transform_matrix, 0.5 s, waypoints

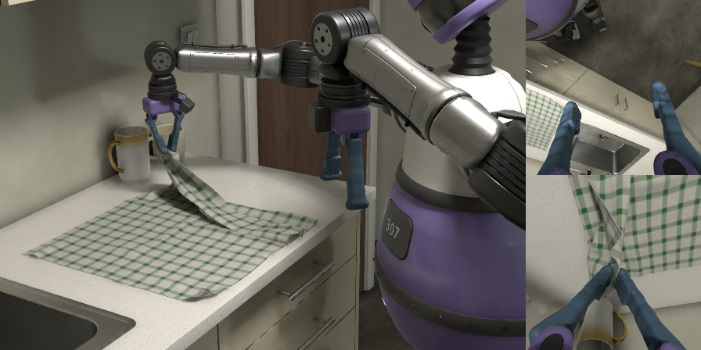R 488 -594 133, -1 0 -100, 95 30 -1, 2. L 340 232 328, 0 0 -100, 0 100 0, 100. Camera 698 1293 763, -21 -91 -35, -97 23 -2
right matrix: -0.296 0.955 -0.012 0.488 0.955 0.296 0.003 -0.594 0.007 -0.011 -1.000 0.133; gripper: 0.002
left matrix: -1.000 0.000 0.000 0.340 0.000 1.000 0.000 0.232 0.000 0.000 -1.000 0.328; gripper: 0.100

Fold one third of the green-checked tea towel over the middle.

right matrix: -0.063 0.998 -0.005 0.583 0.998 0.063 -0.002 -0.556 -0.002 -0.005 -1.000 0.074; gripper: 0.004
left matrix: -1.000 0.000 -0.001 0.340 0.000 1.000 0.000 0.231 0.001 0.000 -1.000 0.328
